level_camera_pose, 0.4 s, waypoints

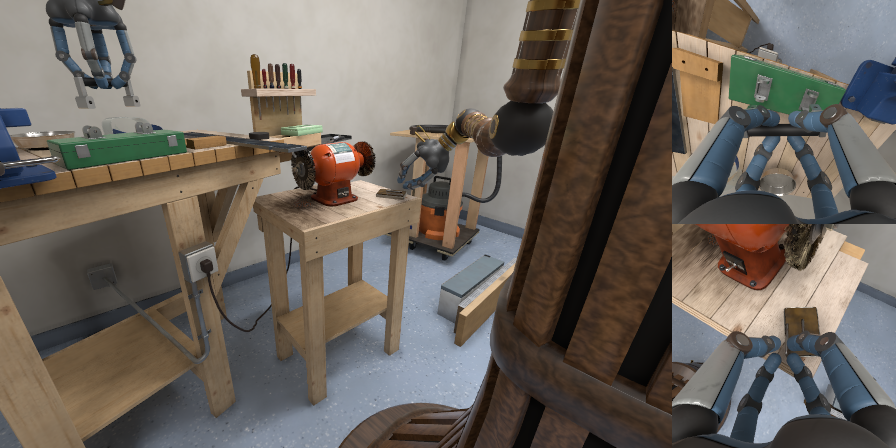R 251 298 1114, -61 75 27, 77 46 45, 20, tips 0 -20 179, 20 0 178, 0 19 179, -19 0 179. L -529 -31 783, 0 100 0, 39 0 -92, 26, tips 0 23 177, 22 0 177, -1 -22 177, -21 -1 177. Base. Camera 1123, 0 39 92, 100 1 0
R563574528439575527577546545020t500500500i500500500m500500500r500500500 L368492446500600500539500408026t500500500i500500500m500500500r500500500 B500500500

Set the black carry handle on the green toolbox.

R565575530441576525577546544019m500501499r500500499 L371492443501600500512500401011t499493496i493493496m507506497r508507496
